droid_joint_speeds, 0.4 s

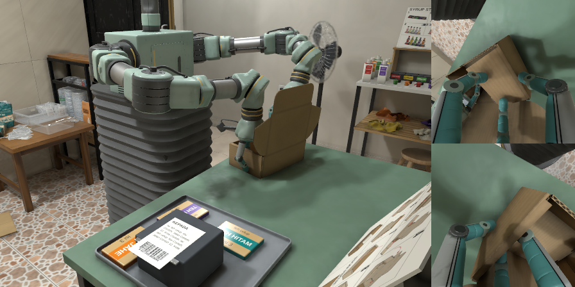R joints 87 25 -92 97 119 -102 21, 504 -79 21, 1 3 -100, 13 99 3, 6, tips 0 -22 144, 5 -2 148, -5 -3 148. L joints 98 34 -98 92 134 -81 -25, 528 88 95, -4 -38 -93, 21 90 -38, 60, tips 0 38 146, 32 -20 147, -32 -18 147. Torso joints 291. Base. Camera 958 -859 454, -56 74 -38, 80 60 1

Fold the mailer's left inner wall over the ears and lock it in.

[0.00, 0.00, 0.00, 0.00, 0.00, 0.00, 0.00, 0.82, 0.000, 0.000, 0.000, 0.000, 0.000, 0.000, 0.000, 0.000, 0.000, 0.02, -0.12, -0.16, 0.05, -0.24, 0.03, 0.21, 0.57, 0.000, 0.000, 0.000, 0.000, 0.000, 0.000, 0.000, 0.000, 0.000, 0.002, 0.000, 0.000, 0.000]
